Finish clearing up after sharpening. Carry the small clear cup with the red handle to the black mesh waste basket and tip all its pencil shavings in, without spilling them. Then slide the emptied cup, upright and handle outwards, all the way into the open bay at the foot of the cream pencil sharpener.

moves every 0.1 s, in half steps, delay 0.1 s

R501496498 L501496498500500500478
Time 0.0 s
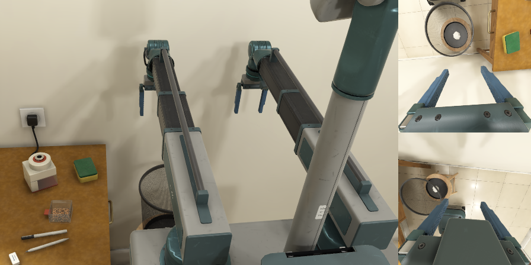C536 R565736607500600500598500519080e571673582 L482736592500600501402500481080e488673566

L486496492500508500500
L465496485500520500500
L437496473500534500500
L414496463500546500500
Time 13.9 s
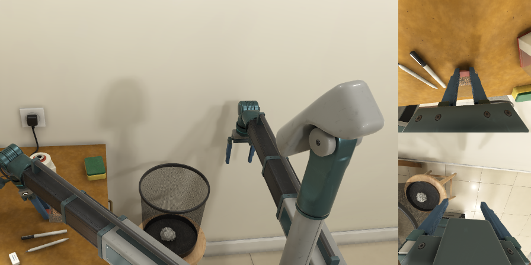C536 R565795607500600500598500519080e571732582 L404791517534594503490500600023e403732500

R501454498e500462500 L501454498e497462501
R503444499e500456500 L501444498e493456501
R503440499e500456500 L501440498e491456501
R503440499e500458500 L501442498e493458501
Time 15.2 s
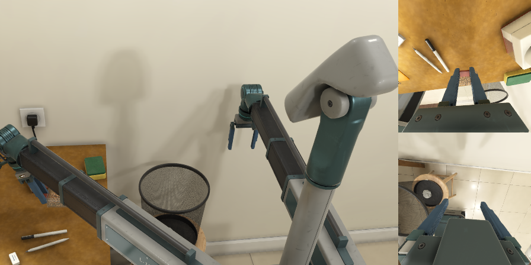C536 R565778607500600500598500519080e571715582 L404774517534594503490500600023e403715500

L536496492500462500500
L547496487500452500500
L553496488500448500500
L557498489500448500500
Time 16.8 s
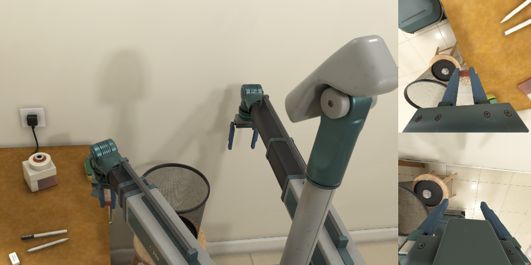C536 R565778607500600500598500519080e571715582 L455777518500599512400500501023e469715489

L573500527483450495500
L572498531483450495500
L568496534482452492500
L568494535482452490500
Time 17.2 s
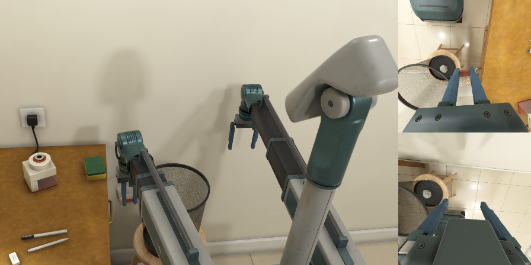C536 R565778607500600500598500519080e571715582 L471778524501600498407500464023e481715502

L566492539483450488500
L564490543482452486500
L560488547484452482500
L558486549486452481500
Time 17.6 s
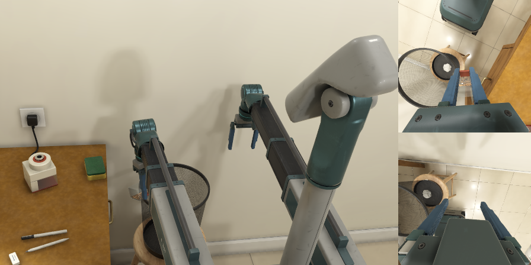C536 R565778607500600500598500519080e571715582 L486777533512598486426500432023e486715517

L553484549488452482500
L550480550489452480500
L548478551490454478500
L543474551491454476500
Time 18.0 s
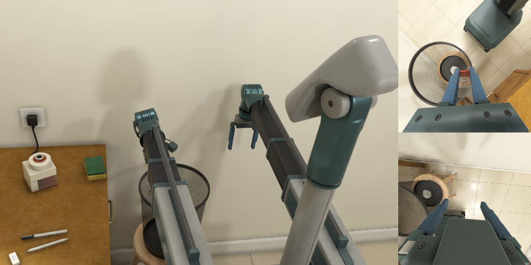C536 R565778607500600500598500519080e571715582 L498774545532593485456500410023e485715529

L539472551494454473500
L535468550497454472500
L532466548498454473500
L528462547501454472500
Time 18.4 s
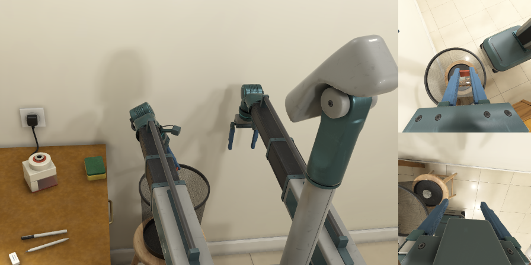C536 R565778607500600500598500519080e571715582 L507768556553584495490500401023e481715535

L524456545504456471500
L523452543506458470500
L521444537508460466500
L519436532510464465500
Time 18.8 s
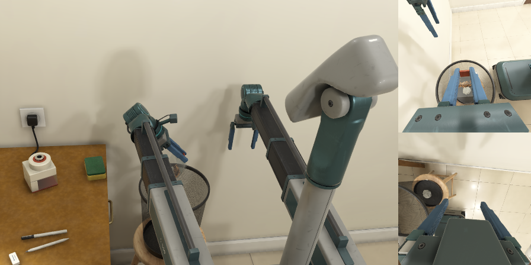C536 R565778607500600500598500519080e571715582 L513759567569571517524500403023e478715532

L511440520513478469500
L504448506513492475500
L500468500506498485500
hold
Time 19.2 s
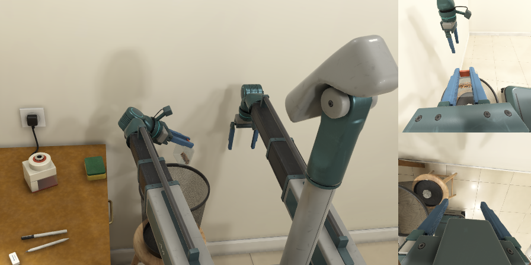C536 R565778607500600500598500519080e571715582 L515749572577553534540500409023e475715526

hold
hold
hold
hold
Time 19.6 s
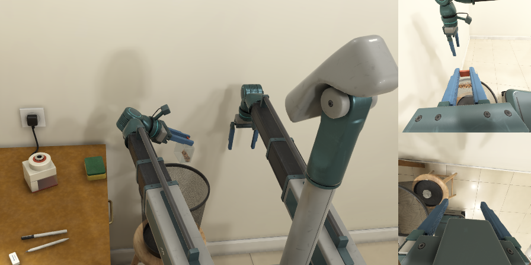C536 R565778607500600500598500519080e571715582 L515746572579550535541500409023e475715526

L502496496
hold
hold
hold
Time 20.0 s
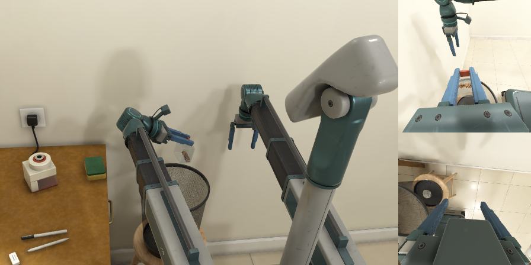C536 R565778607500600500598500519080e571715582 L515746572579550535541500409023e475715526

hold
hold
R500498500 L501498498
R500504500 L501504498
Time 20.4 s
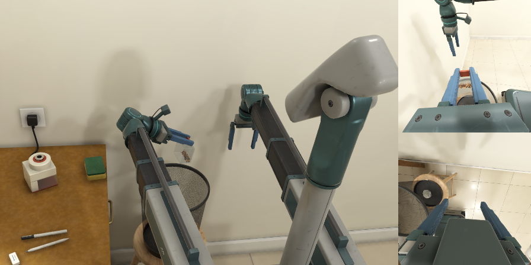C536 R565778607500600500598500519080e571715582 L515746572579550535541500409023e475715526

R501514498e500518500 L501512498e500518500
R501524498e500528500 L501524498e500528500
R501534498e500536500 L501534498e502536501
R501544498e500542500 L501544498e502542501
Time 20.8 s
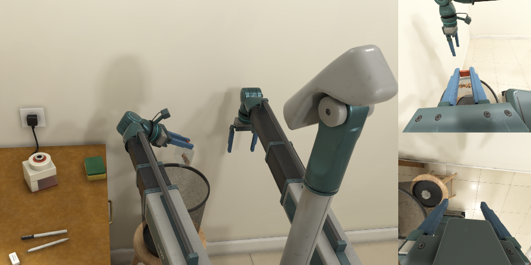C536 R565782607500600500598500519080e571718582 L515751572579550535541500409023e475718526

R501552498e500544500 L501550498e504544502
R501554498e500542500 L501552498e504542502
R501552498e500542500 L501546498e502542501
R500552500e499542502 L501546498e502542501
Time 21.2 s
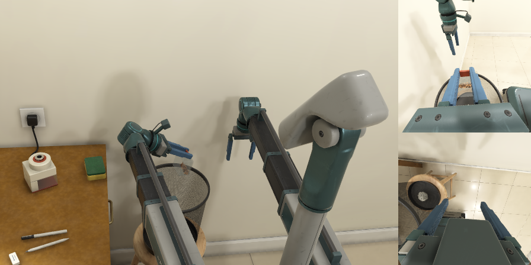C536 R565792607500600500598500519080e571728582 L515762572579551535541500409023e475728526

R500552500e499542502 L501544498e500542500
R501552498e500542500 L500544500e500542500
R499554497e500542500 L500546500e500542500
R501552498e500542500 L499546497e500542500
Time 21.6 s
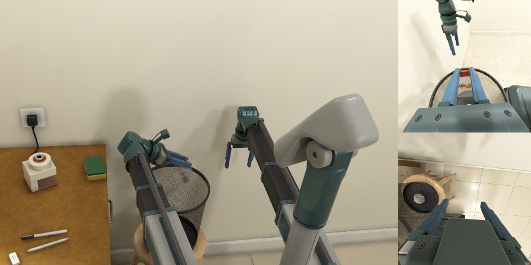C536 R565802607500600500598500519080e571738582 L515772572579551535541500409023e475738526

R501552498e500542500 L501544498e501542498
R501554498e500542500 L501544498e500542500
R500552500e499542502 L501544498e500542500
R500550500e499542502 L501542498e500542500
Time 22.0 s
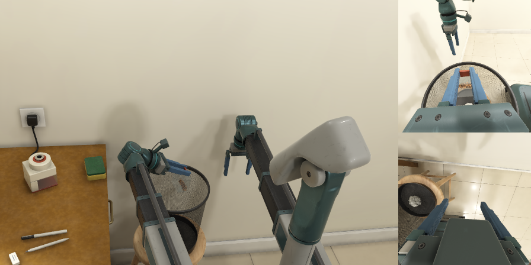C536 R565812607500600500598500519080e571748582 L515782572579551535541500409023e475748526

R501552498e500542500 L501544498e500542500
R501552498e500542500 L501546498e500542500
R501552498e500542500 L501544498e500542500
R500548500e500542500 L500540500e498542499
